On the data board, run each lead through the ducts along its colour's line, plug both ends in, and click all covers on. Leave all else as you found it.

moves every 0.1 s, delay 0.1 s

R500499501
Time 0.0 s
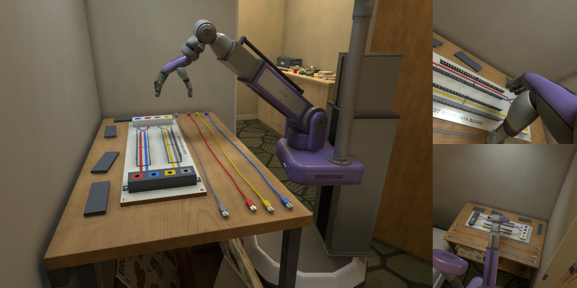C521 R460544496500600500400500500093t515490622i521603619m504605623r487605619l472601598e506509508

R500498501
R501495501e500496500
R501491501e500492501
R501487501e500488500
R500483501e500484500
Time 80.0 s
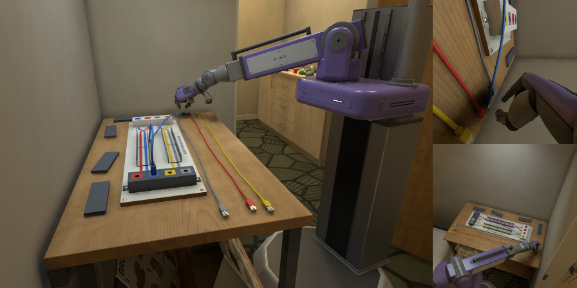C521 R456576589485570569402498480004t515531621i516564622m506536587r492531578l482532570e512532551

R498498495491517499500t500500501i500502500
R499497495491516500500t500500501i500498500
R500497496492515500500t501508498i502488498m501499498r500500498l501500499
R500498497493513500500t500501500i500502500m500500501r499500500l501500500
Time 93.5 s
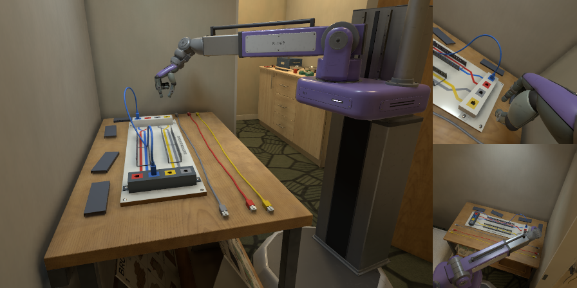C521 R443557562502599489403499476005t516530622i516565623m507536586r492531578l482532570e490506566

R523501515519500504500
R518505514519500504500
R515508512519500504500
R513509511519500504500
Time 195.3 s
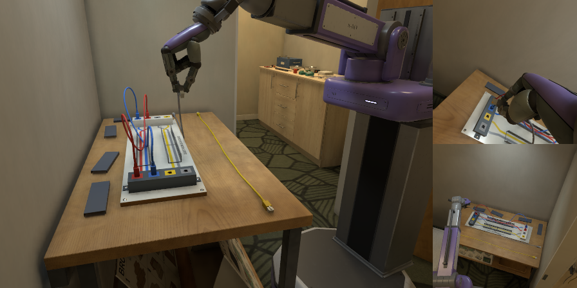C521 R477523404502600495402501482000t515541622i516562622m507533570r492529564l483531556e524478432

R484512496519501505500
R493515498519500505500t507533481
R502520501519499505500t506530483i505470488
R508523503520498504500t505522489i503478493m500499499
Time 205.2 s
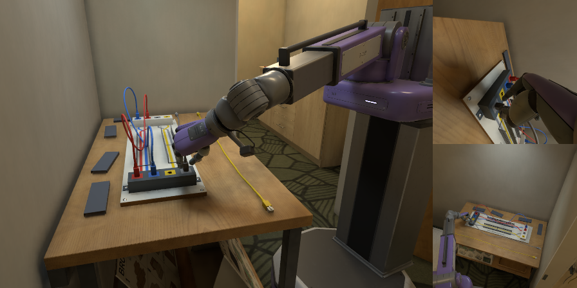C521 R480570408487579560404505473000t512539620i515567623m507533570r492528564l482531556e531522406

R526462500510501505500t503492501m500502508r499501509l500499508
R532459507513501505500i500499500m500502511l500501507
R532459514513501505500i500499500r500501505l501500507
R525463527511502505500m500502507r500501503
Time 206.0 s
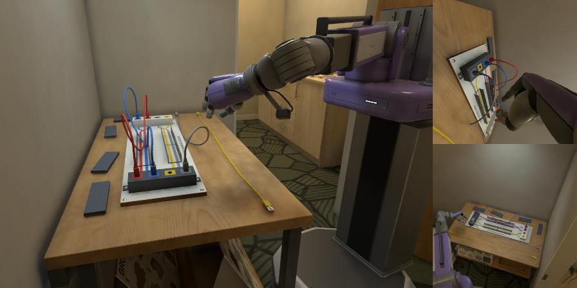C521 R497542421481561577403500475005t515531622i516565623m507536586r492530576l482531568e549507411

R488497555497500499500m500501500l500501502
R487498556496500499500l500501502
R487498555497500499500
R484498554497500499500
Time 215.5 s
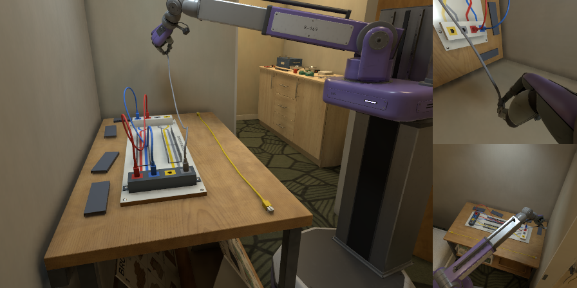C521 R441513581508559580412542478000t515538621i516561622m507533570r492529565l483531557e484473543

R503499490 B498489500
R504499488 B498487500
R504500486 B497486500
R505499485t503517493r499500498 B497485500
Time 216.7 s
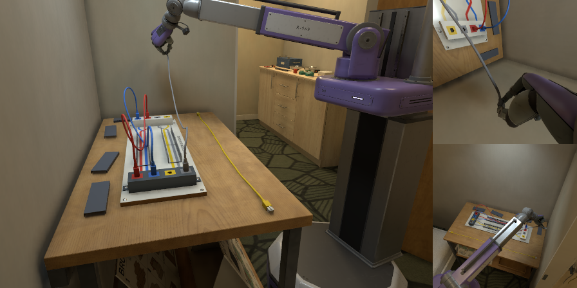C521 R441513582508559580412542478000t515538621i516561622m507533570r492528565l483531557e484473545

hold
hold
hold
R498498500501500497500
R494498499501500494500
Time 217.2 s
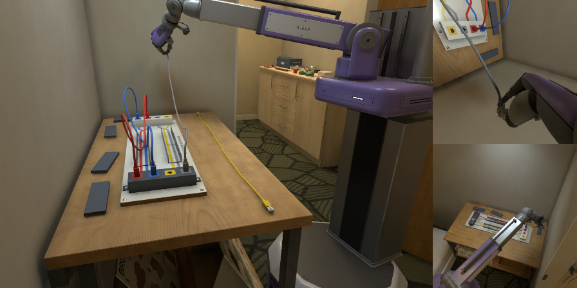C521 R441513582508559580412542478000t515538621i516561622m507533570r492528565l483531557e484473544

R488497499502500490500
R484497499504500486500
R480496498504500484500
R479499498504500483500
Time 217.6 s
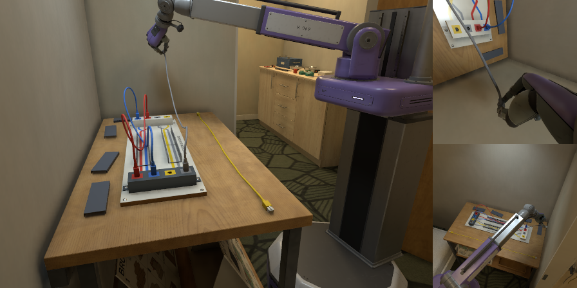C521 R437512582516555582419555479000t515538621i516561622m507533570r492528565l483531557e474471543

R482512500504500483500
R486527501504500485500
R493541503503500490500
R500549504502500495500
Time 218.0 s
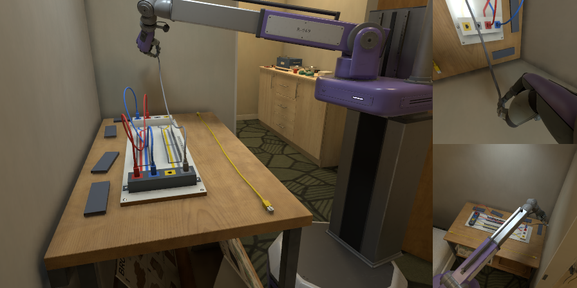C521 R430517581528545585434573483000t515538621i516561622m507533570r492528565l483531557e456475541

R505553505501500497500
R507553506500500497500
R515549507500500496500
R525544509501500495500
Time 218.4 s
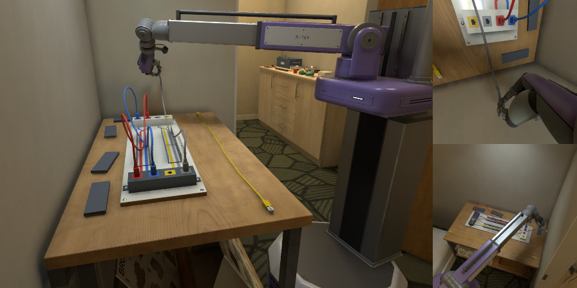C521 R430538583531541586439578485000t515538621i516561622m507533570r492528565l483531557e454495542

R537535510501500494500
R544528510501500493500
R548523511502500493500
R549521511502500493500
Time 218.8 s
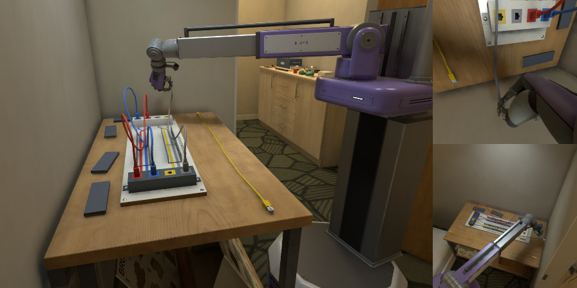C521 R444554588534536587446583486000t515538621i516561622m507533570r492528565l483531557e464510545

R549521510501500493500
R548521511501501493500
R547523511502503491500t502516494i503481494
R545525509502506490500
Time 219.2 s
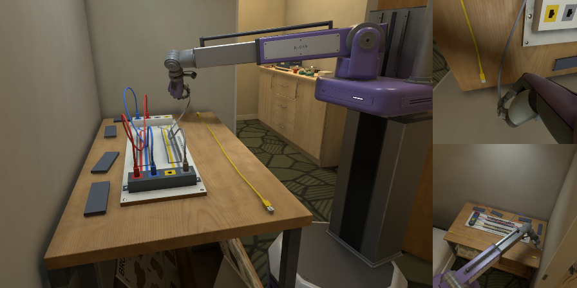C521 R464563592538531587455588488000t515538621i516561622m507533570r492528565l483531557e479519548

R536524506501510489500
R528523504501513489500
R519519502501513491500
R514516501501512492500
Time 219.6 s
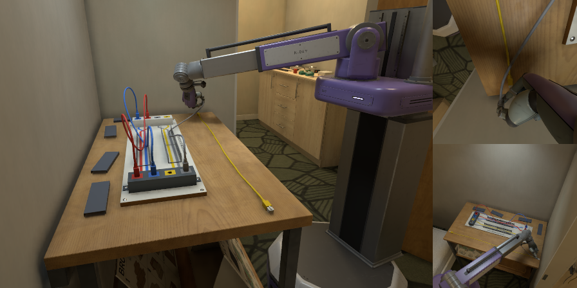C521 R480573595552522583468595495000t515537622i516561622m507533570r492528565l483531557e484530551

R509510501501508495500
R505506501500505497500
R503501500
hold
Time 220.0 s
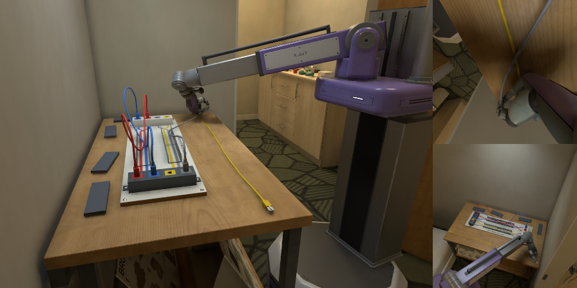C521 R485578595563516576475597500000t515537622i516561622m507533570r492528565l483531557e481536553

R501499500
hold
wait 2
R498498497500500502500t501509497i501491498r500500499
R496496495500500504500t501500500i499500500r500500501l500500501
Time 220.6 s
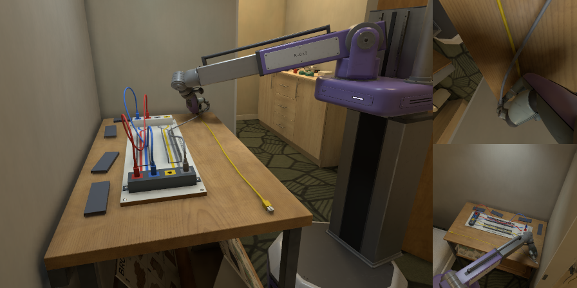C521 R485578595564516575475597500000t515537622i516561622m507533570r492528565l483531557e481536554

R495495493500500506500t500499500i500501500r499500500l499500500
R495494493500500508500r500500499l501500500
R496495495500500512500t500499499i500501500r500500499l501500500
R498495497500500515500l501500500
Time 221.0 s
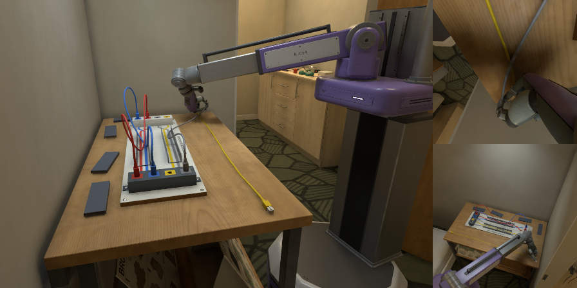C521 R483576593562523575466594500000t515535622i516563622m507533570r492528565l483530557e482533551

R500495500500500517500t499495500i499504501m500500501r500500501l500500501
R500495501500500519500t499492501i499507501m500502505r500501506l500501505
R501496502500500520500m500501510l500499507
R501496502501500520500t500496500i500503500m500502512l500501507
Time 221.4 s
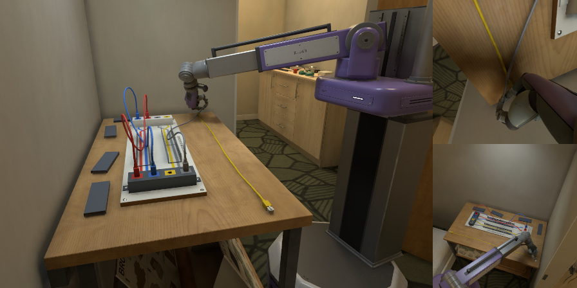C521 R482575592555537575444583500006t515530622i515568623m507533573r492529568l483531559e490528551

R502496502500500520500m500501507r499502505
R502496502500500520500i500498500m500502505r499502505l500501503
R503497502500499519500m500501503l500501502
R502498501501499519500r500501503l500501502
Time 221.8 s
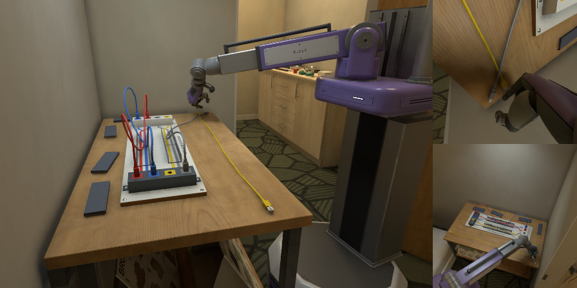C521 R482575593542551575423563501009t515528622i515569623m507535582r491531575l482531565e502525551

R503499501501500520500m499501504r500500503l500501506
R504500502500500519500r500500502l500501505
R504501502500500519500
R504501501500500519500
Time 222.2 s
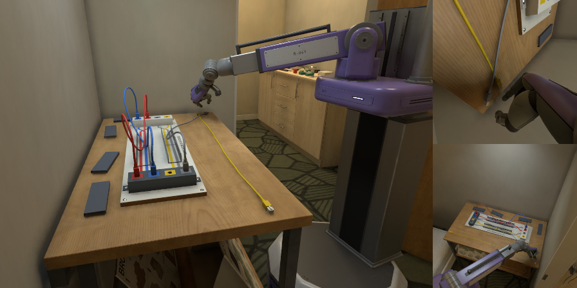C521 R482575594527560575408540501009t515528622i515568623m506536586r491531578l482532570e515525551

R505502500500500520500
R505502500501499519500
R505502500501499518500
R504502500500500515500
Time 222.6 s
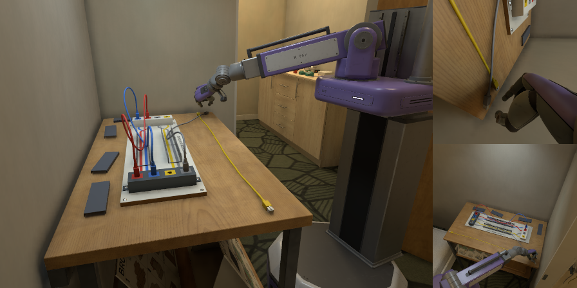C521 R483576594509565576401513501009t515528622i515568623m506536587r491531578l482532570e527529550

R503501500500500510500
R502500500500500506500
hold
hold
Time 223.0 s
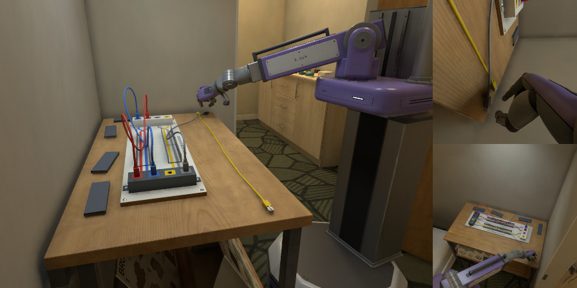C521 R484576594500566575400500501009t515528622i515568623m506536587r491531578l482532570e533533550

R500500500
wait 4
R500500499500502500500
R499500499500506500500
R499499499500511500500
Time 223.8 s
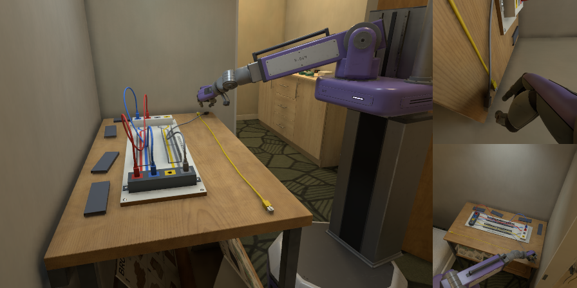C521 R484577594501566575400500502009t515528622i515568623m506536587r491531578l482532570e533533550

R498499499500515500500
R498499498500517500500
R498499498500518500500
R498499498500516500500
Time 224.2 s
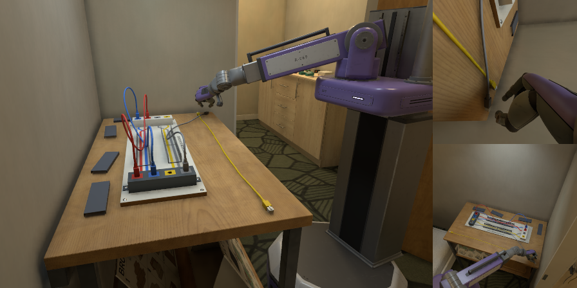C521 R484577594516566574402500521009t515528622i515568623m506536587r491531578l482532570e526533546

R498499498500514500500
R499499499501510500500
R500499500501506499500
R500500500
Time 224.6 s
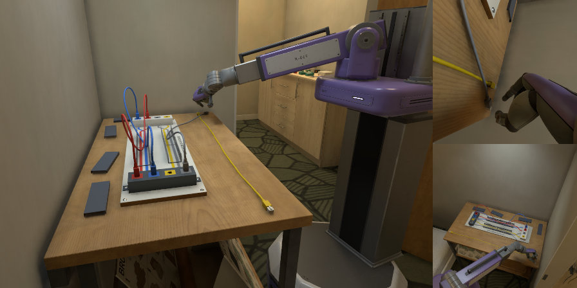C521 R483576593530566569408499540009t515528622i515568623m506536587r491531578l482532570e518534543

hold
hold
hold
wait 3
R501505500499499501500
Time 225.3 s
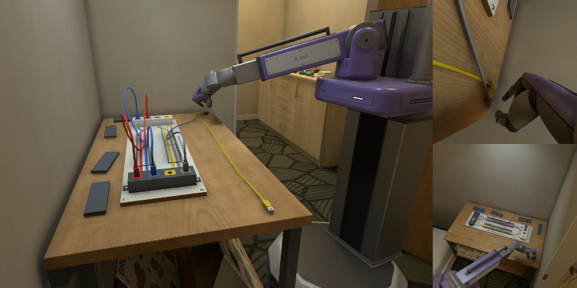C521 R483577593532565569409500542009t515528622i515568623m506536587r491531578l482532570e517534543

R501512500499498501500
R501515501500497500500
R501515501500498500500
R501512500
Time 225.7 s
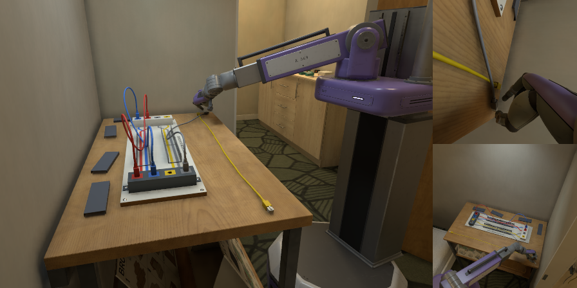C521 R484581593530566569408500539009t515528622i515568623m506536587r491531578l482532570e518537543

R500508500
R500505500
hold
hold
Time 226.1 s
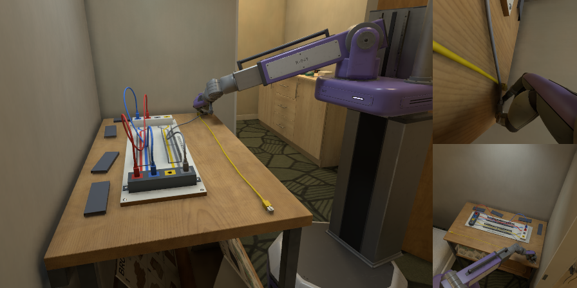C521 R484585593529566569408500539009t515528622i515568623m506536587r491531578l482532570e518540543

hold
Rt500503500i500495499
Rt500504500i501494499
Rt500504500
Rt500504500i500501500
Rt500504500
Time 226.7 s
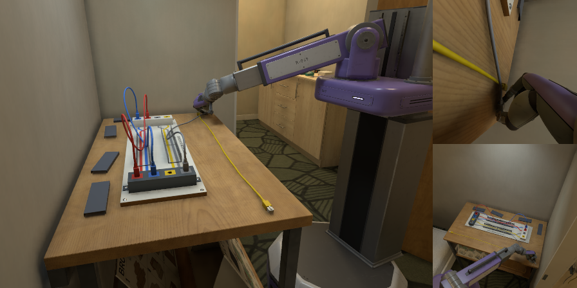C521 R484585593529566569408500539003t515531622i516562622m506536587r491531578l482532570e518540543

hold
Rt500504500i499506501
Rt500504500
hold
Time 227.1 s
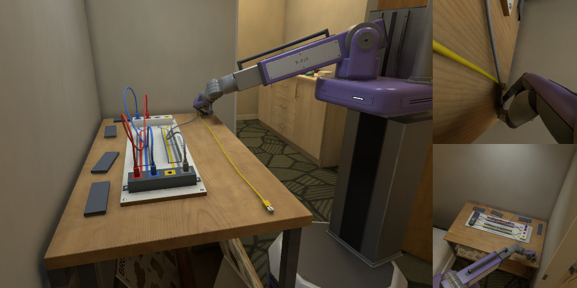C521 R484585593529566569408500539001t515536622i515567623m506536587r491531578l482532570e518540543

Rt500504500i500502500
hold
Rt500503500
Rt500503500
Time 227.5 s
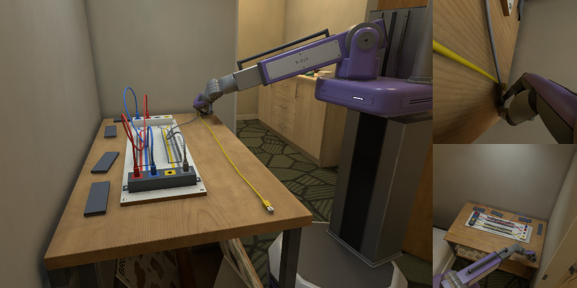C521 R484585593529566569408500539000t515539622i515570623m506536587r491531578l482532570e518540543

Rt500503500
Rt500504500
Rt500501500i500496500
Rt500504498i501492499m501499497r500499497l500500499
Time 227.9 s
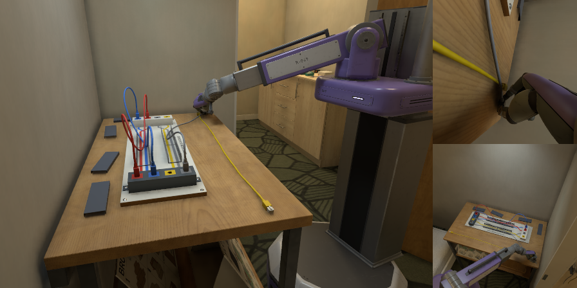C521 R484585593529566569408500539000t515540623i515570623m506537587r491531578l482532570e518540543

Rt499502499i500496499m500499499r500500499l500500501
Ri500499500
Rt500507497i500494499m500499499r500500499l500500501
Rt502514493i502486497m501498496r500499496l501499497
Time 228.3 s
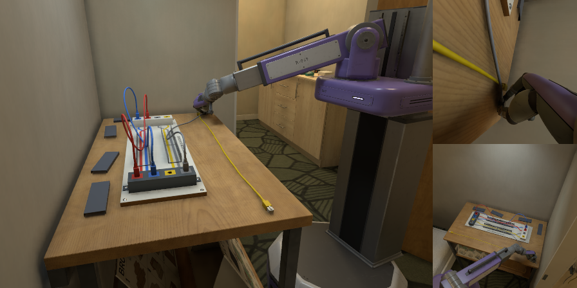C521 R484585593529566569408500539000t515540622i515567623m506537587r491531578l482532570e518540543

Rt502520490i503480495l502499496
Rt502519491m500498496r500499496
Rm500498496r500499496l502500496
Rm500498496r500499496l501499496
Rm500498496r500499496
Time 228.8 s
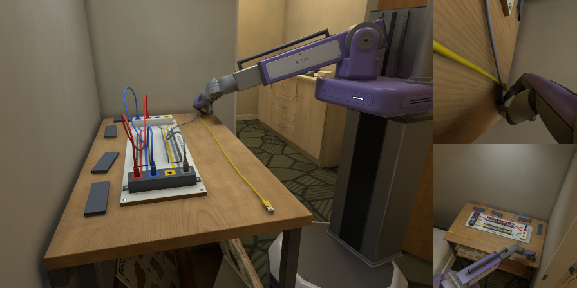C521 R484585593529566569408500539000t516541621i515564622m506536584r491530574l483531565e518540543

Rm500498496r500499496l501499496
R499495499500499500500m500499496r500499496
R497487499500497500500m500499496r500499496l501500497
R494475498499495500500m501499496r500499496
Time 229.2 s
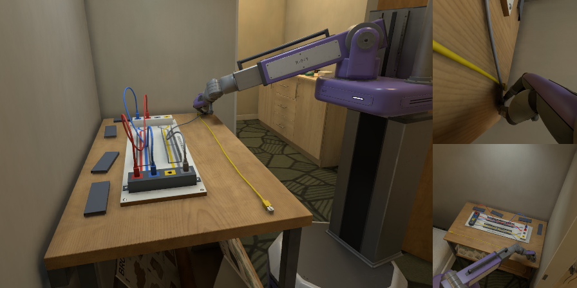C521 R483584593529566569408500538000t516541621i515564622m506535581r492529570l484530560e518540543

R490463497499492500500m501499496r500500496l500501499
R487453496499490500500t502518492m500499496r500500496l500501499
R485448495498489501500
R485446495498489501500m500499496r500500497l500501499
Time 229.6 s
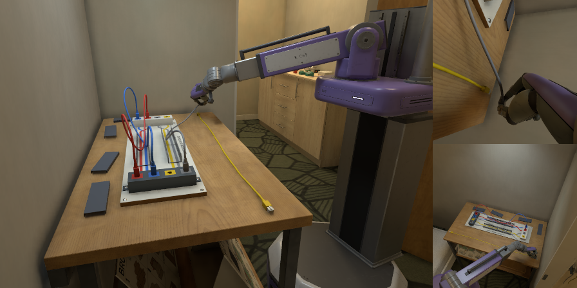C521 R479571592522567571404501529000t516542621i515564622m507534577r492528566l483530558e519528544

R485446496498489500500m500499496
R485445496499489500500
R485445496499488501500m500499496r500501498
R485445495498488501500
